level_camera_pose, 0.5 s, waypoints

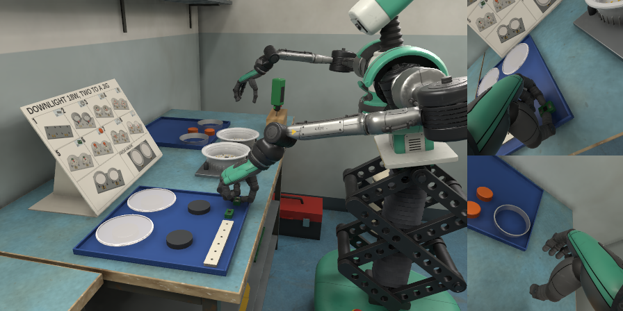R 54 328 1535, 0 100 1, -91 -1 41, 64, tips 15 7 124, 21 86 125, 4 87 125, -13 87 121, -27 89 109. L 9 438 792, 1 100 0, 98 -1 -22, 6, tips 18 -32 106, 18 -61 108, 7 -45 63, -10 -41 57, -22 -42 51. Base. Camera 1229, 0 36 93, 100 0 0
R514582634500600501409499541064t500500500i500500500m500500500r500500500l500500500 L502610448501600500598499478006t500500500i500500500m500500500r500500500l500500500 B500500500

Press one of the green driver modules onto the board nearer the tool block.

Rr500499500 L502608448501600500598499478000t500496498i501506497r500498499
